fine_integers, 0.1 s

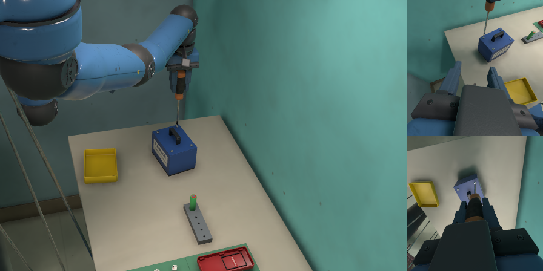R 485 279 251, 0 0 -100, 100 -1 0, 30. L 314 403 209, 74 -38 -56, -51 -86 -10, 55. Base. Camera 67 -898 1076, 31 71 -63, 94 -34 9
48494,27857,25091,22273,22154,14,3011,31378,40328,20946,25227,-7659,13833,5471,0,0,0

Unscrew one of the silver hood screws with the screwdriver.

48468,27884,25111,27171,15762,-17,27,31392,40353,20954,25225,-7658,13832,5471,15,3,0
